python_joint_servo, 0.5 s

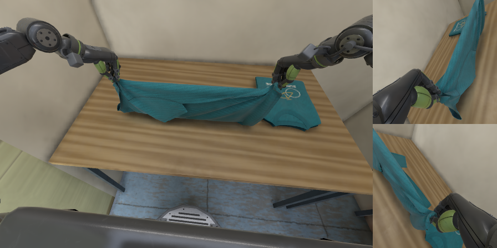R joints 108 60 -105 99 -90 57 -162, 533 -264 274, -7 -1 -100, 92 39 -7, 0, tips 17 43 123, 16 58 125, 4 49 126, -13 47 122, -27 49 110. L joints 100 69 -98 97 99 -50 -13, 533 314 266, 10 1 -100, -78 62 -7, 0, tips 12 -37 125, 22 -50 125, 3 -51 127, -12 -47 122, -28 -49 109. Torso joints 469. Base. Head 6 54. Camera 96 7 628, 58 6 -81, 10 -100 0
right.servo_j([1.879, 1.040, -1.826, 1.726, -1.567, 0.995, -2.829])
right.gripper.move(0.000)
right.move_thumb(0.017, 0.043, 0.123)
right.move_index(0.016, 0.058, 0.125)
right.move_middle(0.004, 0.049, 0.126)
right.move_ring(-0.013, 0.047, 0.122)
right.move_little(-0.027, 0.049, 0.110)
left.servo_j([1.752, 1.204, -1.714, 1.696, 1.724, -0.868, -0.230])
left.gripper.move(0.000)
left.move_thumb(0.012, -0.037, 0.125)
left.move_index(0.022, -0.050, 0.125)
left.move_middle(0.003, -0.051, 0.127)
left.move_ring(-0.012, -0.047, 0.122)
left.move_little(-0.028, -0.049, 0.109)
torso.move(0.469)
base.move(0.000, 0.000, 0.000)
head.move(0.098, 0.950)

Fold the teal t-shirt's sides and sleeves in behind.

right.servo_j([1.864, 1.009, -1.819, 1.672, -1.554, 0.989, -2.855])
right.move_thumb(0.021, 0.081, 0.099)
right.move_index(0.020, 0.036, 0.115)
right.move_middle(0.005, 0.035, 0.118)
left.servo_j([1.741, 1.168, -1.706, 1.643, 1.736, -0.868, -0.250])
left.move_thumb(0.022, -0.085, 0.097)
left.move_index(0.018, -0.024, 0.112)
left.move_middle(0.005, -0.035, 0.118)
base.move(-0.013, 0.000, -0.001)
